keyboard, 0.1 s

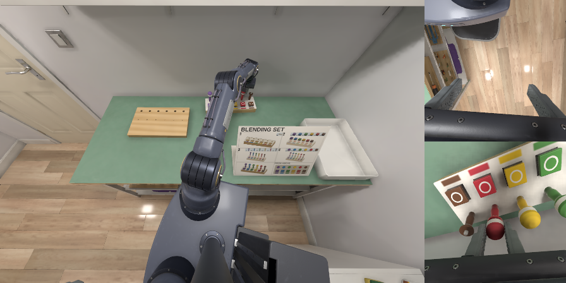R 215 670 787, 6 96 27, -98 0 20, 29. L -351 480 -190, 0 100 0, -26 0 -97, 110. Base. Head -75 60. Camera 1589, 0 87 50, 100 0 0

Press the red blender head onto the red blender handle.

R> f1 x11
